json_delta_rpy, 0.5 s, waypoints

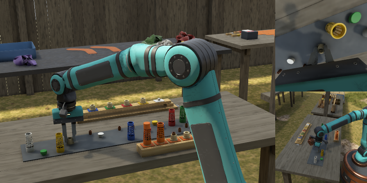R 620 431 27, 0 0 -100, 0 100 0, 21. Camera -786 497 634, 93 -22 -30, -24 -97 -3

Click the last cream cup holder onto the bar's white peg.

{"arm": {"position": {"x": 106.2, "y": -166.2, "z": 48.4}, "rotation": {"roll": 0.1, "pitch": 0.0, "yaw": -0.1}, "grip": 0.00}}
